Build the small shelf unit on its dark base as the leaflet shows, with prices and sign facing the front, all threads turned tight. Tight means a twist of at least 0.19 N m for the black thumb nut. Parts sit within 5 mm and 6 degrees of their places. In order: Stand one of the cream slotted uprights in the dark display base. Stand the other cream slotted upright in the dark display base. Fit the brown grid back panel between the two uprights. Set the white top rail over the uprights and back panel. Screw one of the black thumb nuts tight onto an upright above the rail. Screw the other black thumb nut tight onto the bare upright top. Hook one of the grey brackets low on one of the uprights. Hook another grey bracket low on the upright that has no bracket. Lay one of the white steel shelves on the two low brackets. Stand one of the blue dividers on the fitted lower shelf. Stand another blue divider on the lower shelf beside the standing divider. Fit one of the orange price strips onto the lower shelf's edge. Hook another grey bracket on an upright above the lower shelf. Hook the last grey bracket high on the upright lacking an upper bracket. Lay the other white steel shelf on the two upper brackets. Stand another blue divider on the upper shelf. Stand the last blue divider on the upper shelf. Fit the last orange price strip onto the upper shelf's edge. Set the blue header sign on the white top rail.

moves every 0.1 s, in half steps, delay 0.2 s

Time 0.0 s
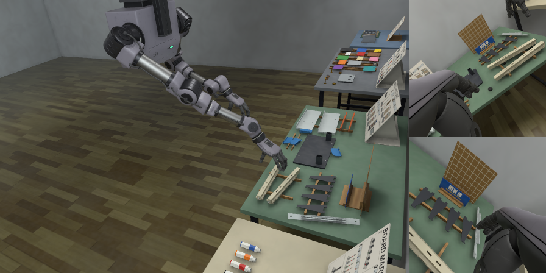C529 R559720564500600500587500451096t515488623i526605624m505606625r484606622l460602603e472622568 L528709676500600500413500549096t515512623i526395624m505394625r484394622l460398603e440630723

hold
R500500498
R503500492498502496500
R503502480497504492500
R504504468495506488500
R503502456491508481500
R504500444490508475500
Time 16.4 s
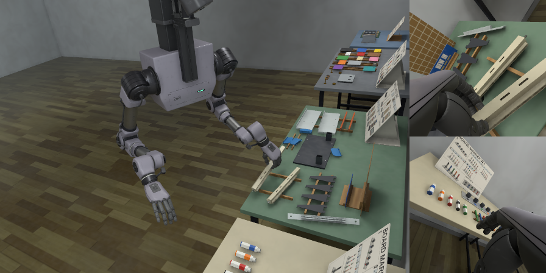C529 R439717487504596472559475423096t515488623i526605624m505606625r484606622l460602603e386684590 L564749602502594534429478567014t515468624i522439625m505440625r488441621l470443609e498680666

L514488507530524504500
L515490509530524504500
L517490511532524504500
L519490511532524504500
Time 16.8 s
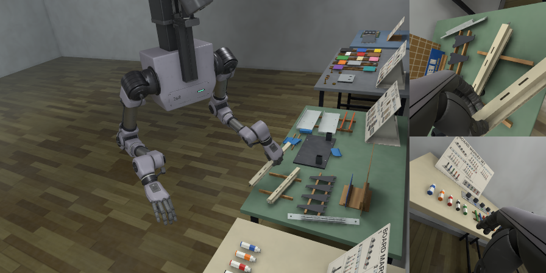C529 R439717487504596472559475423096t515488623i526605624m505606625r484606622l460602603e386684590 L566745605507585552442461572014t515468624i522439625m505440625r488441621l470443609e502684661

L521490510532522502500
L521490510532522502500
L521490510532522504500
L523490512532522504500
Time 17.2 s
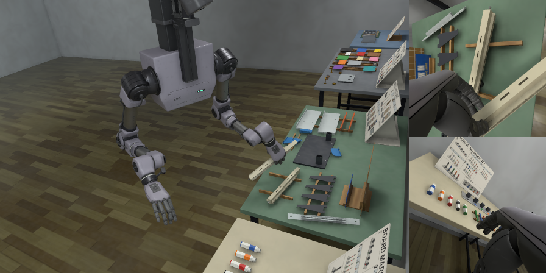C529 R439717487504596472559475423096t515488623i526605624m505606625r484606622l460602603e386684590 L571743608516571569456443569014t515468624i522439625m505440625r488441621l470443609e505687655

L525492514532522504500
L523492512532520504500
L523490512532520504500
L523490512532522504500
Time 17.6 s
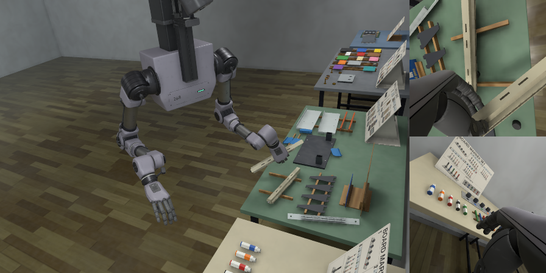C529 R439717487504596472559475423096t515488623i526605624m505606625r484606622l460602603e386684590 L576740611526554580468427560014t515468624i522439625m505440625r488441621l470443609e509690649

L525492514532522504500t501472488i499516493m500512494r500503499
L525492512534520506500
L525490512534520506500
L523490512532520504500
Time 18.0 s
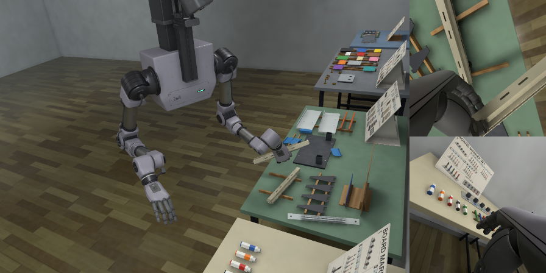C529 R439717487504596472559475423096t515488623i526605624m505606625r484606622l460602603e386684590 L581738614538536585479414546014t515468624i522439625m505440625r488441621l470443609e512691644

L523490514532520504500
L523490514532520506500
L525490512532518506500
L525490514534520506500
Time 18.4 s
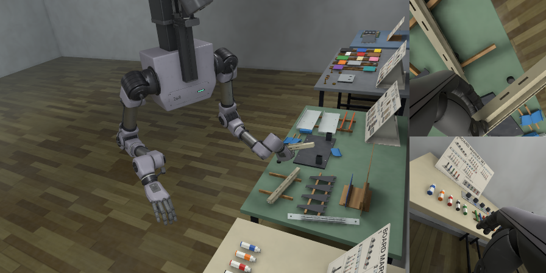C529 R439717487504596472559475423096t515488623i526605624m505606625r484606622l460602603e386684590 L587735616550517585488404526014t515468624i522439624m505440625r488440621l470443609e514692640

L523490512534520506500
L523490514534520508500
L525490512532518508500
L525490514532520506500
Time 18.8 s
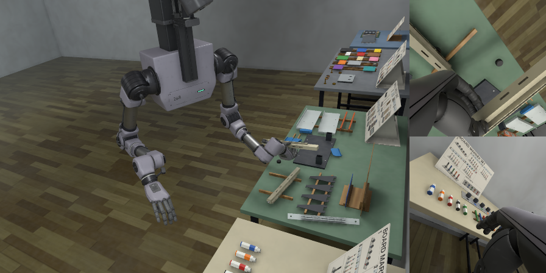C529 R439717487504596472559475423096t515488623i526605624m505606625r484606622l460602603e386684590 L593733619561499579495400503014t515468624i522439624m505440625r488440621l470443609e516692639

L525490514534520506500
L523492514534520508500
L525490512534520508500
L525490514532520506500
